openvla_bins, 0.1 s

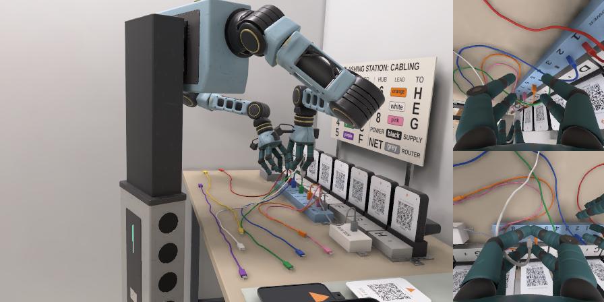R 227 48 1207, -7 97 25, -23 -26 94, 0, tips 19 -1 128, 19 8 128, -19 11 130, -19 -7 130. L 180 61 1340, 29 93 -21, 75 -9 65, 39, tips 18 27 131, 19 -28 131, -19 -27 131, -19 27 131. Base. Camera 407, 3 -98 -18

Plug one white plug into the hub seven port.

131 140 130 127 128 127 0 128 128 128 128 128 128 128 128 128 128 128 128 128 128 128 128 128 128 89 128 128 128 128 128 128 128 128 128 128 128 128 128 128 128
